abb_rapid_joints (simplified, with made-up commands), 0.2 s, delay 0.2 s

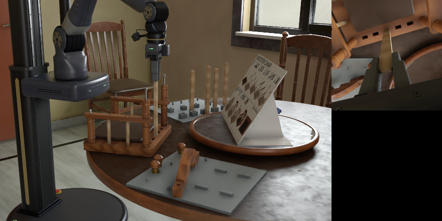R joints 21 43 70 0 67 -29, 548 -187 248, 0 0 -100, -14 99 0, 19. Torso joints 546. Base. Camera 1131 -1525 535, -36 89 -27, 93 38 1
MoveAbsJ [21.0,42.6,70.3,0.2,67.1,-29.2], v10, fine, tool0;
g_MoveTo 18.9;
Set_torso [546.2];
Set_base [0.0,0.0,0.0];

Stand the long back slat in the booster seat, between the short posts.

MoveAbsJ [21.0,43.5,71.1,0.1,65.4,-29.1], v50, fine, tool0;
g_MoveTo 0.4;
Set_base [0.1,0.2,0.0];
